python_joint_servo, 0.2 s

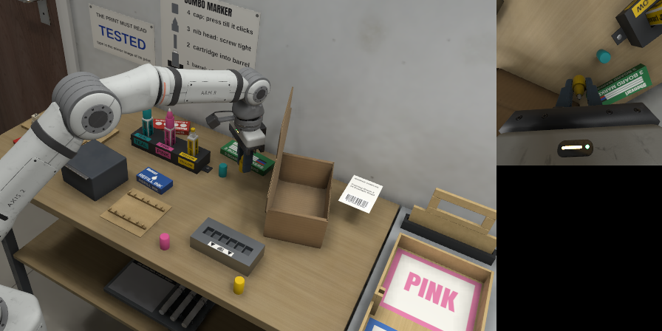R joints 39 45 60 0 74 13, 591 -424 70, 1 -1 -100, 78 63 0, 22. Torso joints 303. Base. Camera -329 -614 819, 77 15 -63, 26 -96 9
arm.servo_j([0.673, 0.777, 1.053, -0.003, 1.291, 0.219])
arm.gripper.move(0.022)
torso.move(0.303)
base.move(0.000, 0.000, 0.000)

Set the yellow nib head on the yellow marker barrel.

arm.servo_j([0.656, 0.694, 1.150, 0.007, 1.279, -0.258])
arm.gripper.move(0.000)
